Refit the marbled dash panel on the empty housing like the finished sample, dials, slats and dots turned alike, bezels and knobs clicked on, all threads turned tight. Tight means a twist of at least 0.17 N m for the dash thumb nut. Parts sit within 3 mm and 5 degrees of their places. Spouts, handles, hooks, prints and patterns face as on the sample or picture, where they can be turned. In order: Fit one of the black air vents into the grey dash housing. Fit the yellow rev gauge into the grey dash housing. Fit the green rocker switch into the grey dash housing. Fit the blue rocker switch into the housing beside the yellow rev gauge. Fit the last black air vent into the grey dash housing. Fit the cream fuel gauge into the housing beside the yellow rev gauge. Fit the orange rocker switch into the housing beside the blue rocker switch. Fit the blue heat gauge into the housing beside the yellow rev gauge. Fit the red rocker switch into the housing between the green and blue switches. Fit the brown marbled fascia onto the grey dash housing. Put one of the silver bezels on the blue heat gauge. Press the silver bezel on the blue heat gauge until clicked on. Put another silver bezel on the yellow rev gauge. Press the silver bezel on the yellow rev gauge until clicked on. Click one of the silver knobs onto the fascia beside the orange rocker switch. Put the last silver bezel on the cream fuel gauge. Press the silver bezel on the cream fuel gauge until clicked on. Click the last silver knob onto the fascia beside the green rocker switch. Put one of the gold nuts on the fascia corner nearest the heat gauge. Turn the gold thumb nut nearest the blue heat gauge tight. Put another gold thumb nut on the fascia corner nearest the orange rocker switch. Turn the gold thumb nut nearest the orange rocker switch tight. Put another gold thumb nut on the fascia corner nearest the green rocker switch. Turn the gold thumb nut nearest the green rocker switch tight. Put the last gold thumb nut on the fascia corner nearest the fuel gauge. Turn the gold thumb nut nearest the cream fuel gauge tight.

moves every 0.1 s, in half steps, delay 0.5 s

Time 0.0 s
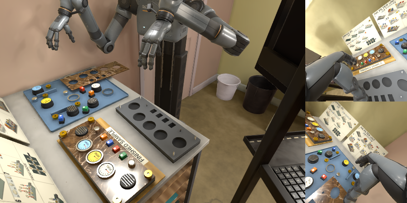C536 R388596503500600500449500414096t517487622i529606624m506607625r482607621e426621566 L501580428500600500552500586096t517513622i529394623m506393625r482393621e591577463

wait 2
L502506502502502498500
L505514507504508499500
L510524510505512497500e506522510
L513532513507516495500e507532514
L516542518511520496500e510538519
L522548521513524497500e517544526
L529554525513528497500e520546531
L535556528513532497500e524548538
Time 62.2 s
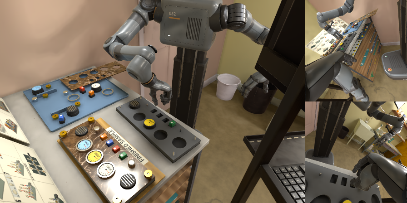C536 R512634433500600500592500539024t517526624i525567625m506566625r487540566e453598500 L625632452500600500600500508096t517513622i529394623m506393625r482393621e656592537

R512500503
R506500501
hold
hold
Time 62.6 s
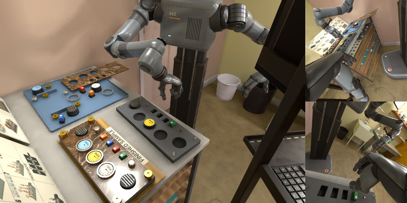C536 R523629436500600500592500539032t517523624i526571625m506572625r487540567e455597497 L625632452500600500600500508096t517513622i529394623m506393625r482393621e656592537

hold
R480502500500508500500t500497500i500503500m500503500
R458504497500520500500
R431506495500532500500
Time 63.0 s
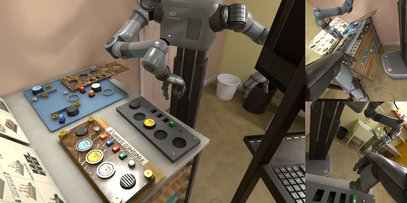C536 R525629437500600500592500539033t516522624i526571625m506572625r487540567e456597496 L625632452500600500600500508096t517513622i529394623m506393625r482393621e656592537

R411508495500540500500
R391510492500548500500
R379512492500554500500
R373512490500558500500
R371512490500558500500
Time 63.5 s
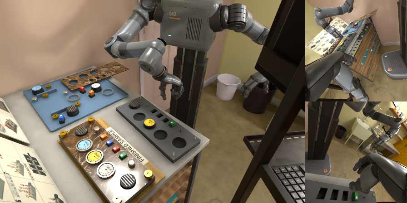C536 R521630436500600500595500532037t516520624i526574625m506574625r487540567e454598499 L625632452500600500600500508096t517513622i529394623m506393625r482393621e656592537

R371512490500558500500
R373512490500558502500
R373512490500558502500
R373512490500558500500
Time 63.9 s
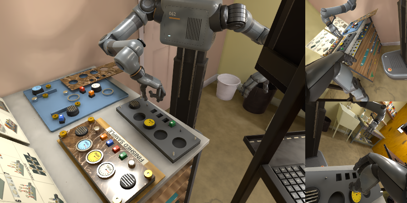C536 R499632435500600500600500498039t516519624i526574625m506574625r487540567e443599513 L625632452500600500600500508096t517513622i529394623m506393625r482393621e656592537

R373512490500558500500
R373512490500558500500
R373512490500558502500
R374512488500558502500
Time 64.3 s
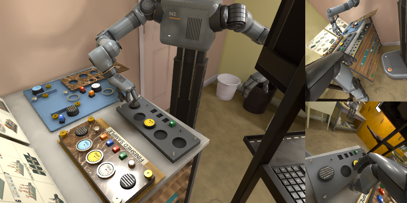C536 R471634433500600500590500456039t516519624i526574625m506574625r487540567e437598527 L625632452500600500600500508096t517513622i529394623m506393625r482393621e656592537

R375512489500558500500
R377514489500556500500
R386514489500552502500
R400514490500548502500
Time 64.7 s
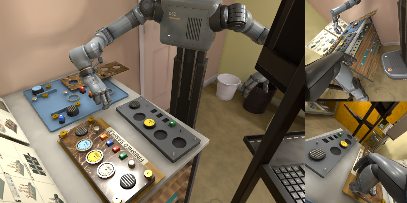C536 R444637430501600500562500422039t516519624i526574625m506574625r487540567e434597536 L625632452500600500600500508096t517513622i529394623m506393625r482393621e656592537

R422520493500538502500
R446526494500526502500
R470526495500514502500
R488524497500506502500
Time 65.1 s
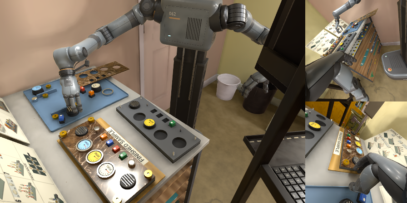C536 R416640428501600500524500403039t516519624i526574625m506574625r487540567e433596536 L625632452500600500600500508096t517513622i529394623m506393625r482393621e656592537

R496516499
hold
R500500498500500500500
hold
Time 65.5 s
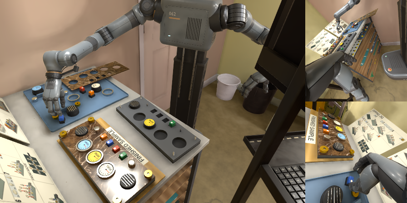C536 R398644427501600500495500400039t516519624i526574625m506574625r487540567e434596532 L625632452500600500600500508096t517513622i529394623m506393625r482393621e656592537

hold
hold
R502510500500498500500t500506500i499494500m500495500
R502522500
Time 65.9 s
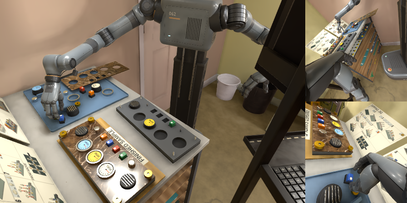C536 R396647427500600500492500400039t516519624i526574625m506574625r487540567e435597531 L625632452500600500600500508096t517513622i529394623m506393625r482393621e656592537

R502528500500498500500t500506500i499494500m500495500
R500528500t500505500i499493500m500495500
R500518500t500504500i499493500m500495500
Rt500504500i499493500m500495500
Rt500499500i500499499m500495500
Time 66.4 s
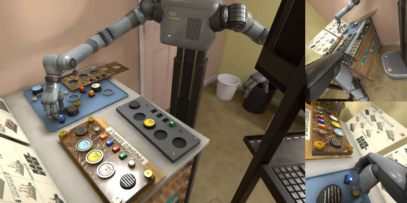C536 R396648427500600500493500400037t516520624i526573625m506574625r487540567e435597531 L625632452500600500600500508096t517513622i529394623m506393625r482393621e656592537

Rm500495500
Rm500495500
Rm500495500
Rm500495500
